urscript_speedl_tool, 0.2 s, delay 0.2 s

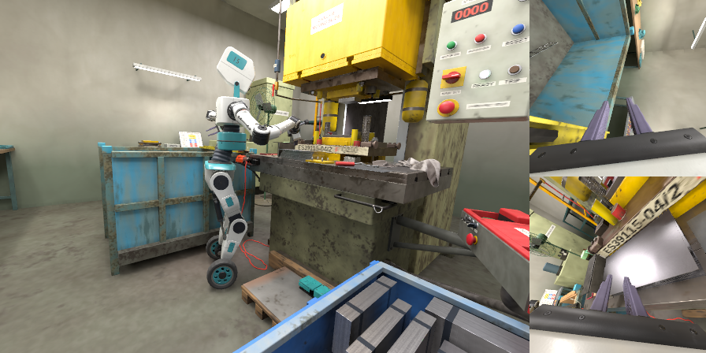R 215 -9 1583, 17 45 88, 29 83 -48, 26. L -604 -66 2388, -91 36 19, -37 -93 -6, 40. Base. Camera 890, 1 16 99, 100 -4 0

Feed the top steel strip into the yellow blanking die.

speedl(in_tool([-0.015, 0.064, -0.009, 0.49, 0.20, 0.40]), a=5) # right
rq_move(203) # right
speedl(in_tool([-0.147, -0.044, -0.191, 0.08, -0.59, 0.37]), a=5) # left
rq_move(175) # left
set_base([0.000, 0.000, 0.00])
